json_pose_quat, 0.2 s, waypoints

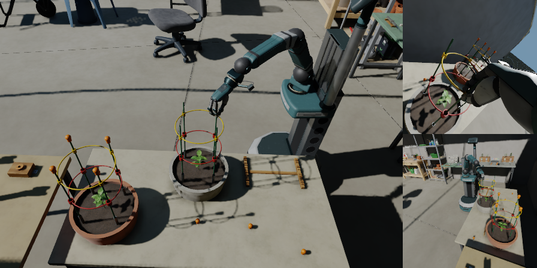R 605 449 1052, 10 21 -97, 85 49 19, 6, tips 14 36 124, 23 54 125, 6 58 126. Base. Camera 721 1425 1911, -3 -70 -71, -100 3 2
{"arm": {"position": [0.605, 0.449, 1.052], "rotation": [0.007, -0.492, -0.863, -0.116], "gripper": 0.006, "thumb": [0.014, 0.036, 0.124], "index": [0.023, 0.054, 0.125], "middle": [0.006, 0.058, 0.126]}, "base": [0.000, 0.000, 0.000]}

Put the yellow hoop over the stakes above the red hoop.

{"arm": {"position": [0.606, 0.449, 1.048], "rotation": [0.010, -0.492, -0.864, -0.108], "gripper": 0.000, "thumb": [0.016, 0.045, 0.122], "index": [0.023, 0.051, 0.124], "middle": [0.006, 0.049, 0.121]}}
